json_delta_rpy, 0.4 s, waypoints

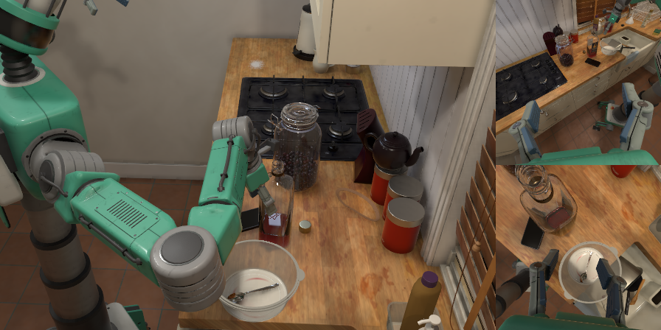R 387 -435 226, 32 -4 -95, -11 -99 1, 63. L 399 295 473, 27 -78 -56, -91 -40 12, 116. Base. Camera -172 -1115 996, 48 63 -60, 79 -61 -1

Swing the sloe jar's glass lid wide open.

{"right": {"position": {"x": 73.9, "y": 72.3, "z": 66.4}, "rotation": {"roll": -0.1, "pitch": -3.5, "yaw": 3.1}, "grip": 0.83}, "left": {"position": {"x": 0.0, "y": 1.2, "z": -0.1}}, "base": {"forward": 0.0, "left": -0.1, "turn_left": 0.0}}
